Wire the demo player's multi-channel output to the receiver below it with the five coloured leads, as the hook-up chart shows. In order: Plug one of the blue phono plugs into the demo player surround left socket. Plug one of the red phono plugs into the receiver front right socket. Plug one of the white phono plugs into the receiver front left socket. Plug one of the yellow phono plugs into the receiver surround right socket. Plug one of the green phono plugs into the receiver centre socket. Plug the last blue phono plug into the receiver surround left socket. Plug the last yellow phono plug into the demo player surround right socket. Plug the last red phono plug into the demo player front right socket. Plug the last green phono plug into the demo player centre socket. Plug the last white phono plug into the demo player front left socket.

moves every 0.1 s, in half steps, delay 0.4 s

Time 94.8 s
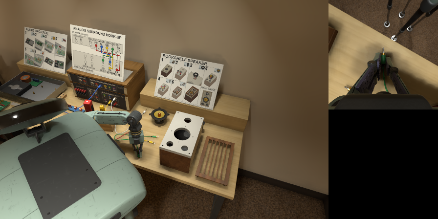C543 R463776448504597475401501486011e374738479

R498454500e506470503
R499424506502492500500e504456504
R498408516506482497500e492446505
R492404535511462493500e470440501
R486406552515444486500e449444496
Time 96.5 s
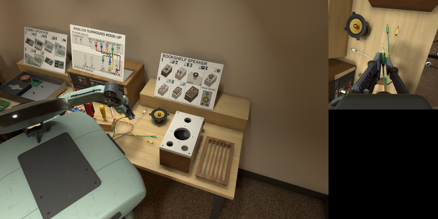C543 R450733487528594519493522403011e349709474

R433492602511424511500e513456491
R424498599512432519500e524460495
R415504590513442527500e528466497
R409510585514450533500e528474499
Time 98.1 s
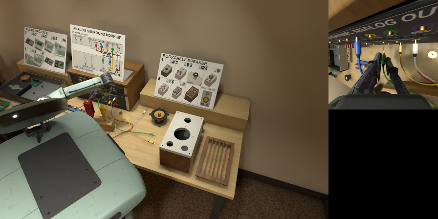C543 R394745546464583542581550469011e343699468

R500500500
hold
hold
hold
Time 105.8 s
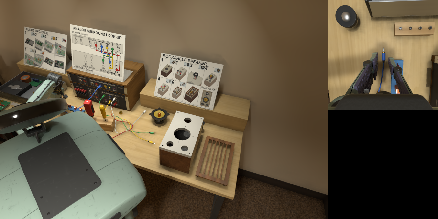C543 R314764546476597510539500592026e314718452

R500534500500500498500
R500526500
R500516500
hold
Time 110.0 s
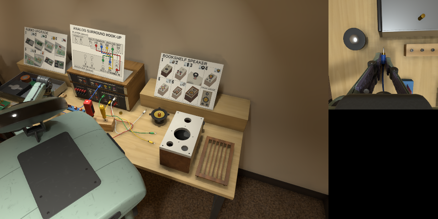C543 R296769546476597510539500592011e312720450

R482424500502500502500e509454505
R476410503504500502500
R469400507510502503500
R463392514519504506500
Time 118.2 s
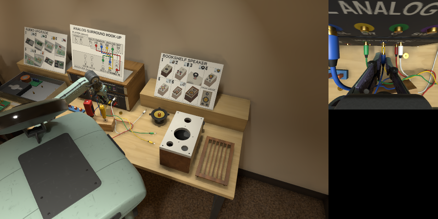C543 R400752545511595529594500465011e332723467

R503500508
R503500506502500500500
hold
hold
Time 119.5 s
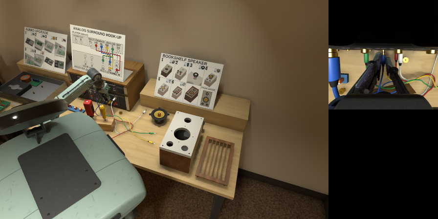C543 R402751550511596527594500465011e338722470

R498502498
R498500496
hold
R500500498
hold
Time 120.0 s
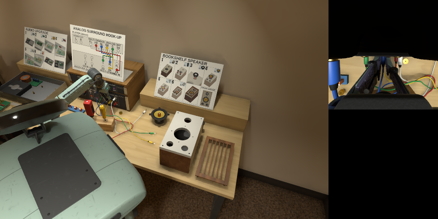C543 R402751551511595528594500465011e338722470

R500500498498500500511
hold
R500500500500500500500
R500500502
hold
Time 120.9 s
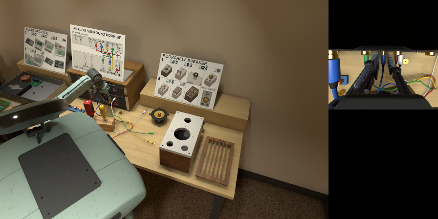C543 R402751551511595529594500465022e337722470

R497476494e496480496
R496448484
R505420471
R521410457502502500500
R554422442506512497500
R581450431510524497504e506482501
R603476426513536494500e506496503
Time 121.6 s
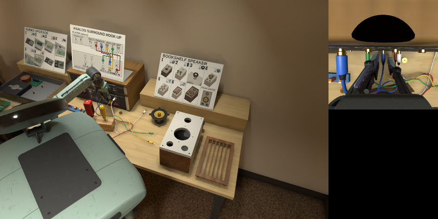C543 R402746549511595529594500465022e337719469

R610492425515544494500e511510507
R612504423518550496500e519520512
R610508421518552498500e524518513
R604516418514556502500e528518515
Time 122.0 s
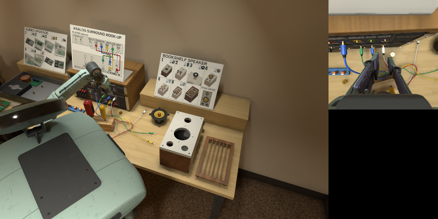C543 R412731538515593533590500457022e337713469

R599524411509560507500e538514518
R592532407505564509500e544518519
R588538402503566510500e548518519
R582542402501568510500
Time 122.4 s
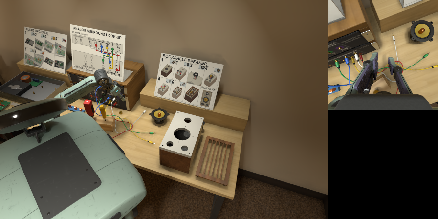C543 R435730522529588537571506430026e341715471

R576546405501568510500
R572556407497564510500
R565564414493558513500e564524517
R554576426490550517500
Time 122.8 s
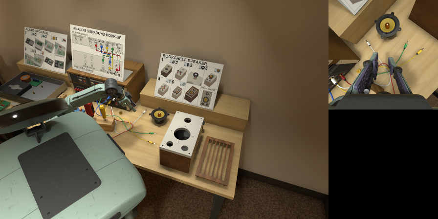C543 R455737503538589526532514406026e350718475

R544580439488542519500
R531572454488530517500
R519554470490520515500
R508528483493510509500
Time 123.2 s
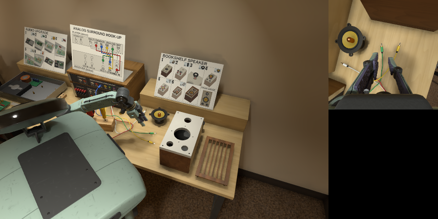C543 R471748484538592507485513402026e363724479

R504510496
R500500500500500500500
hold
hold
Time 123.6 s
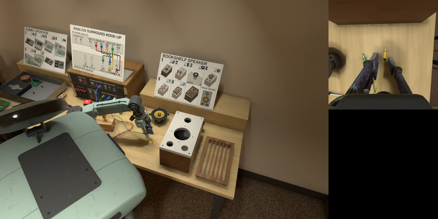C543 R478763473525596491461501408026e376729480

hold
R500518500
R500536498500502500500e492516499
R500546498e494518499
R502540498500502500500
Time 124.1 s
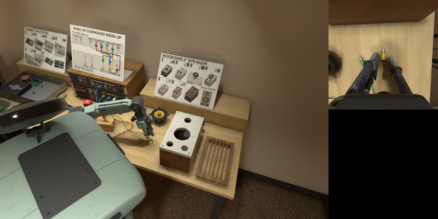C543 R478764473524597489460500409026e377729480

R502536498
R500528500
R500514500
R500504500
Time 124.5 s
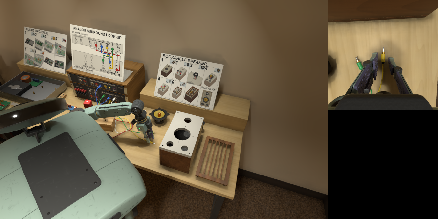C543 R478771473523597489459500409026e376732480

hold
hold
R500504500500500500474
hold
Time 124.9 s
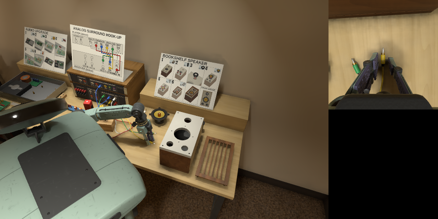C543 R479775472524597489458500409026e376735480

hold
hold
hold
hold
hold
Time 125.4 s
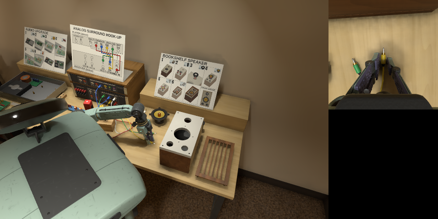C543 R479776473524597490458501409015e375735480

hold
hold
hold
R500478498
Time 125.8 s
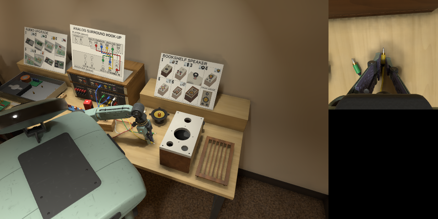C543 R479776473524597490458501409011e375735480

R500452498
R498420504500496500500e504452504
R493404509502490500500
R482394522508476495500
R472392535511460491500
R459400551513444487500e443440492
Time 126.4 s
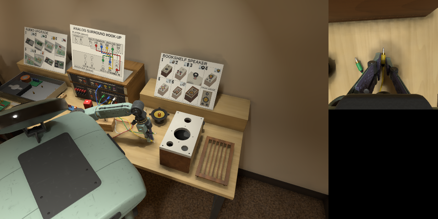C543 R478769472524597489459500409011e376733480

R449404564514432482500
R441414571512428481500
R434420580508426481500
R429432584502430484500
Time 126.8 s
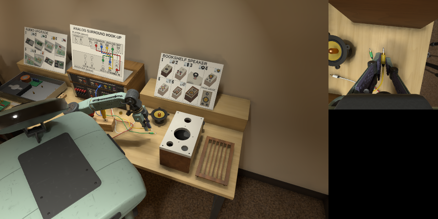C543 R474747478529596501480507402011e373721480

R425442587500432486500e447468480
R421452589499434488500e451470479
R417460590497436490500e458476481
R417472586493444493500e466484484
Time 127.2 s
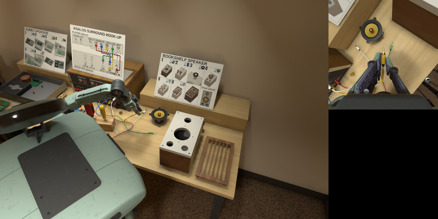C543 R461729493535590525533514407011e358711477

R412478580493452493500e466488484
R410484574494462497500e468494485
R407492569492470499500e468498485
R408500562488476501500e472500487
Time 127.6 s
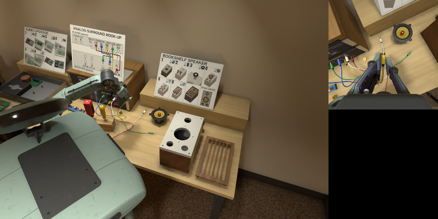C543 R444719512527588538573507432011e348705472

R410504556486482504500e479496488
R409508554487488506500
R409510552487490508500
R409514552487490508500
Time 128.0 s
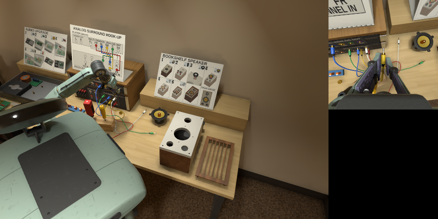C543 R424716527519590538588501453011e341704469

R419518549487490508500
R446532538491494505500
R477544529e496514500
R496548517500498502500
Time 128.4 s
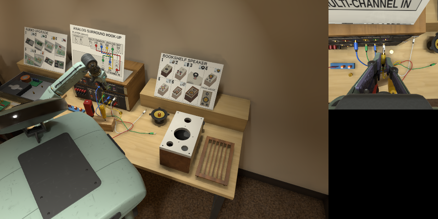C543 R405718538513595530592499462011e338704467

R501540506
R502524502
hold
hold
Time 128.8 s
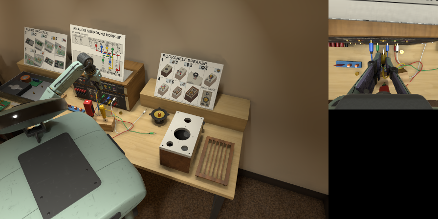C543 R395726546510596525594500465011e337706468

hold
R503500506
R506500513
R508500515
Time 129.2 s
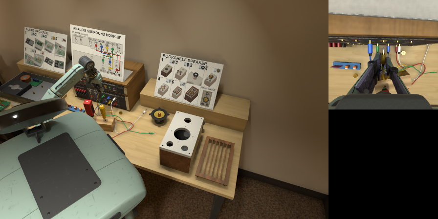C543 R395730546509596525594500466011e336709468

R506500513
R505500511
R505500511
R506500513
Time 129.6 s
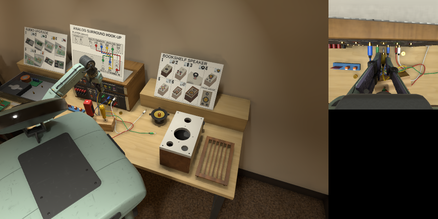C543 R396730548509596525594500466011e338708468

R508500515
R508500519
R508500517
R508500515
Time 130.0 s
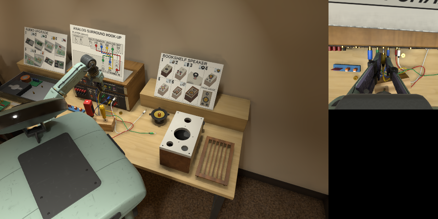C543 R396730550509597525594500466011e340708470

hold
hold
R500500502
R500500498
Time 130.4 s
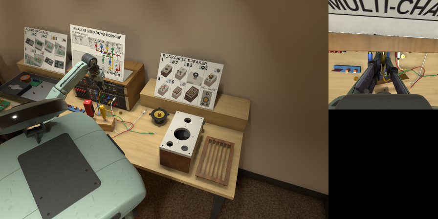C543 R397730553509597524594500466011e344707471

R500500496
hold
hold
R500500498500502500511
R500500500
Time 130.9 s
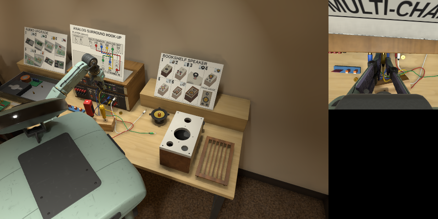C543 R397730553509596525594500466011e343708471

hold
hold
hold
hold
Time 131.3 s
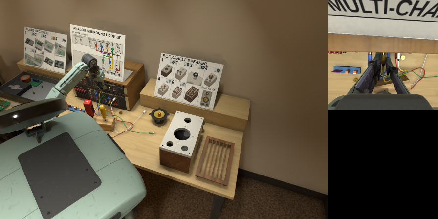C543 R397730553509596525594500466011e343708471

hold
R497478492
R498454480500502500500
R513438458502512498500e491468489
R538438441504526498500e487476487
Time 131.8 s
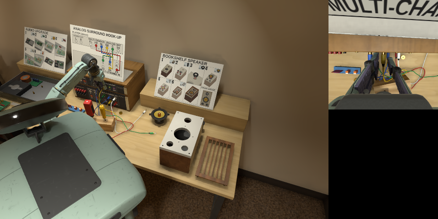C543 R397730552509596525594500465022e343708471

R567458430508542497500e489492493
R590480426512556497504e494512501
R592496421512570499500e498518504
R584500418512578501500
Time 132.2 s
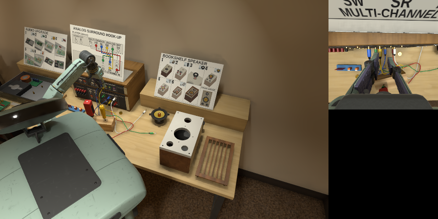C543 R399720546512596526591500460022e342704469

R571504416514584502500
R558508421515584504500
R550512424515584504500e501530506
R546514424516584502500e501534506
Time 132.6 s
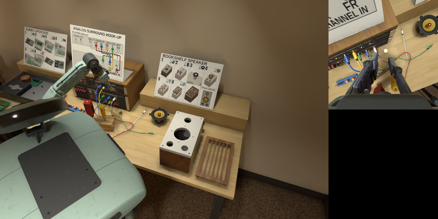C543 R417716531524594526566504425026e340705469

R536516428517582504500e505534508
R529520430519582506500e500528504
R519524432517584508500e489502495
R507528435517584510500e485504494
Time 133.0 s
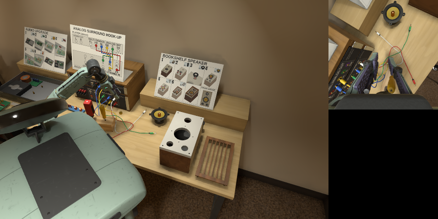C543 R429718514535592519511516402026e340711470

R493530438515584512500e485494492
R483536441514584515500e487500493
R474536447510580517500e483488490
R466540449506582517500e478474484
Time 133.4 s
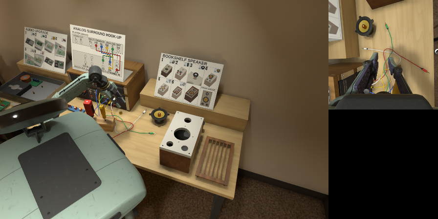C543 R434722500538592509453528416026e339715470

R454544451504584520500e476466481
R449546455500582520500e477452476
R443550458496584521500e477450474
R441554458494582519500e479458476
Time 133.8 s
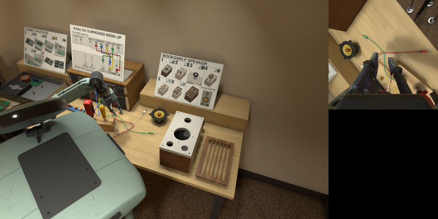C543 R431729487530595497411526462026e336714469

R437562461494582517500e482472480
R434568467494582517500e484482484
R433578473496578517500e482494486
R438578481498566514500e485512492
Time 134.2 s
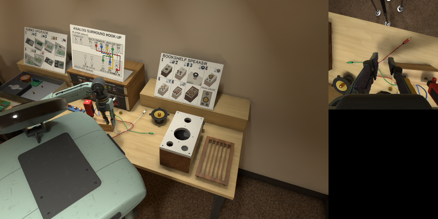C543 R420740477510598484403513520026e331705463

R447568490499552512500e485522496
R461552496501536510500
R482526498503518506500
R494508499
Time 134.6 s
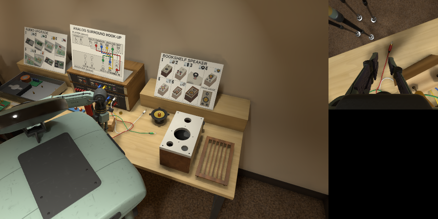C543 R406755471488597481428504569026e327702460

hold
hold
R502518502500498500500
R502538502500496500500
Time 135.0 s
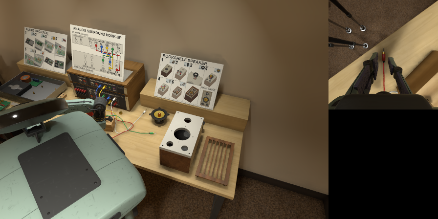C543 R400764469478597485445500584026e324706459

R500544502
R500542500e498514502
R500534500
R500526500
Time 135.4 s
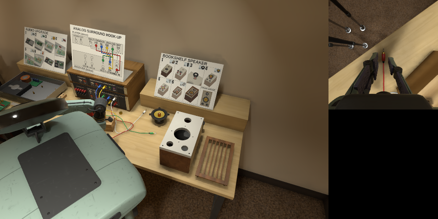C543 R400766470479597485444500583026e324706459

R502516500
hold
hold
R500504500500500500474
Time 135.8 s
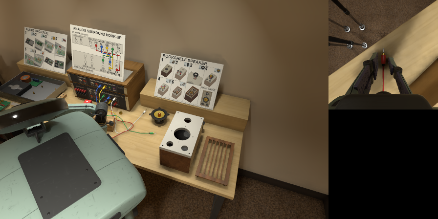C543 R399775470478596485443500582026e324710460

hold
hold
hold
hold
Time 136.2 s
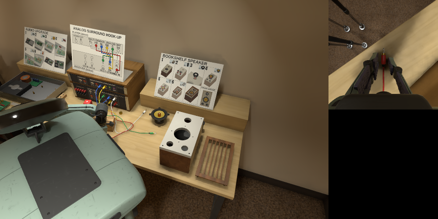C543 R400775470479597485444500583026e324711460

hold
hold
hold
hold
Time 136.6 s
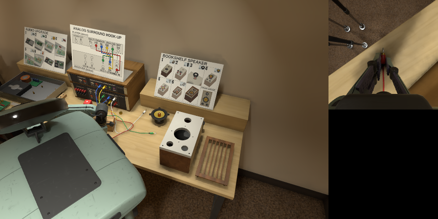C543 R400776470479597485444501583012e324711460

hold
R500478502500496500500
R504452504500492500500
R510420503502484500500e508458495
R520404502504476498500e509446493
R540398502505460491500e511444493
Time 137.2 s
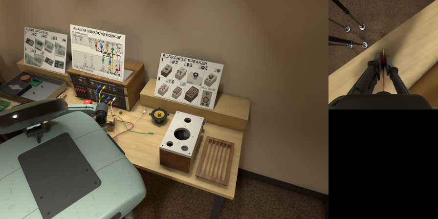C543 R400775470479597485443500582011e324711460

R561404503506444483500e515448492
R579414503506428479500e515450492
R587426504505420475500e513456491
R588434510501416474500e512486503
